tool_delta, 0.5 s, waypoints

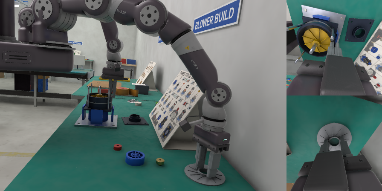R 211 307 583, -1 100 -1, 46 0 -89, 38. L -127 193 987, 0 100 0, 100 0 10, 5. Base. Camera 326, 2 18 98, 100 -9 0

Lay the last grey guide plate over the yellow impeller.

R500499497500500500490 L500499497500500500511
